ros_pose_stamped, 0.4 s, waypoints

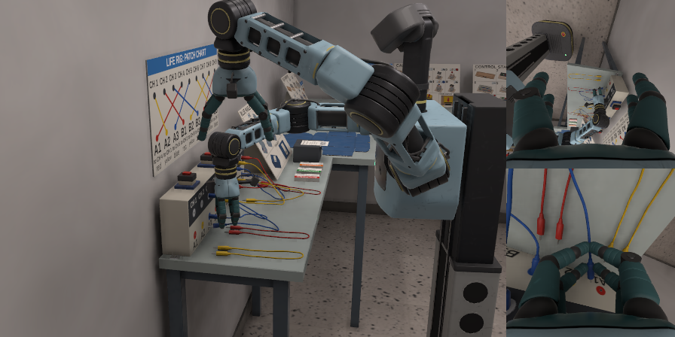R 515 -61 66, -2 -1 -100, -31 95 0, 0, tips 19 -7 128, 19 4 128, -19 10 130, -19 -11 130. L 439 274 404, 2 -21 -98, 100 8 0, 112, tips 19 66 131, 19 -66 131, -19 -66 131, -19 66 131. Base. Camera 289 1290 638, 11 -95 -29, -99 -11 -1
right_pose: {position: {x: 0.5151, y: -0.0608, z: 0.0664}, orientation: {x: 0.156, y: -0.988, z: 0.002, w: 0.011}}
right_gripper: {position: 0.0000}
right_thumb: {thumb_x: 0.0186, thumb_y: -0.0069, thumb_z: 0.1282}
right_index: {index_x: 0.0186, index_y: 0.0039, index_z: 0.1277}
right_middle: {middle_x: -0.0186, middle_y: 0.0104, middle_z: 0.1299}
right_ring: {ring_x: -0.0186, ring_y: -0.0112, ring_z: 0.1299}
left_pose: {position: {x: 0.4386, y: 0.2742, z: 0.4036}, orientation: {x: 0.676, y: 0.729, z: -0.070, w: 0.076}}
left_gripper: {position: 0.1117}
left_thumb: {thumb_x: 0.0186, thumb_y: 0.0661, thumb_z: 0.1310}
left_index: {index_x: 0.0186, index_y: -0.0661, index_z: 0.1311}
left_middle: {middle_x: -0.0186, middle_y: -0.0661, middle_z: 0.1310}
left_ring: {ring_x: -0.0186, ring_y: 0.0662, ring_z: 0.1310}
base: {forward: 0.0000, left: 0.0000, turn_left: 0.000}

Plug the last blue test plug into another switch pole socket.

right_pose: {position: {x: 0.5076, y: -0.1303, z: 0.1387}, orientation: {x: 0.089, y: -0.996, z: 0.002, w: 0.010}}
right_thumb: {thumb_x: 0.0186, thumb_y: 0.0068, thumb_z: 0.1204}
right_index: {index_x: 0.0186, index_y: -0.0178, index_z: 0.1138}
right_middle: {middle_x: -0.0186, middle_y: -0.0180, middle_z: 0.1129}
right_ring: {ring_x: -0.0186, ring_y: 0.0167, ring_z: 0.1129}
left_pose: {position: {x: 0.4386, y: 0.2740, z: 0.4036}, orientation: {x: 0.676, y: 0.729, z: -0.070, w: 0.076}}
base: {forward: 0.0002, left: 0.0000, turn_left: 0.001}
